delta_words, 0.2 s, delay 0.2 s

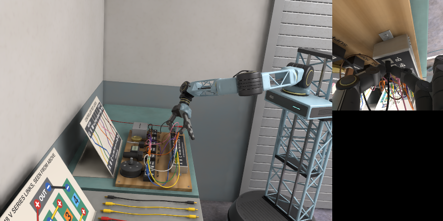R 109 707 1697, -24 77 -59, 89 -6 -45, 6, tips 0 -15 175, 30 104 173, 0 15 177, -30 107 171. Base. Camera 1612, 3 32 95, 100 -8 0

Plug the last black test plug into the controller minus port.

R down 10 tipaway 0 close 6t500521490i500505497m500466482r500501499 B500500500
